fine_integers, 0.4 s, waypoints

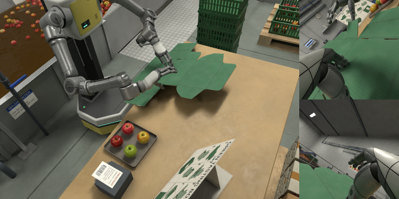R 776 -150 937, 47 69 -55, 33 45 83, 104, tips 8 -12 132, 25 112 135, 7 113 135, -11 113 131. L 641 55 821, 38 -2 -92, -77 55 -33, 104, tips 9 11 133, 25 -112 135, 6 -113 135, -11 -113 131. Base. Camera 1242 -938 1812, -40 52 -75, 85 52 -10
77623,-14989,93678,7753,24277,13089,10370,850,-1198,13241,2539,11205,13497,671,11261,13530,-1135,11315,13132,64146,5526,82073,-13136,24648,-2867,10370,863,1098,13273,2508,-11206,13495,638,-11276,13485,-1137,-11327,13128,0,0,0

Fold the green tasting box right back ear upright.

78821,-10189,92824,7978,25087,11885,10370,850,-897,13341,2491,11221,13493,669,11232,13579,-1140,11305,13136,64592,5713,81326,-14036,26361,-1368,9219,962,703,13372,2503,-11220,13526,640,-11138,13535,-1138,-11328,13128,1,-2,-1
